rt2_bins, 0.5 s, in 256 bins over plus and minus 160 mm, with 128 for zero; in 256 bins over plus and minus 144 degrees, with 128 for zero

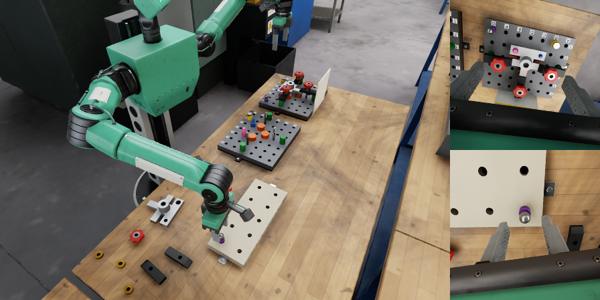R 734 -363 84, 0 0 -100, 30 -95 0, 46. L 386 453 286, 0 -1 -100, -18 98 0, 110. Base. Camera 1070 -683 824, -50 54 -67, 75 66 -4

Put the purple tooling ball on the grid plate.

0 127 129 119 128 128 128 179 128 128 128 128 128 128 0 128 128 128
